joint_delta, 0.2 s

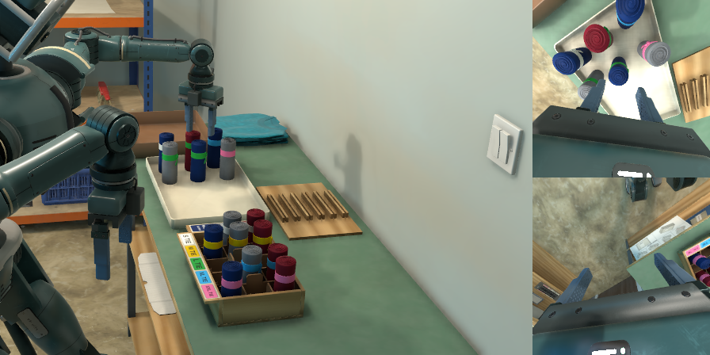R joints 113 74 -90 126 -71 104 -126, 329 -297 281, 0 0 -100, 0 100 0, 110. L joints 88 104 -89 91 91 -88 -119, 287 618 157, 1 0 -100, 96 -30 1, 54. Torso joints 373. Base. Camera 669 -1400 921, -9 91 -40, 99 12 6

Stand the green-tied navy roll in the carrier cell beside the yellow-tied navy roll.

L489502485482503525486500 B500500500
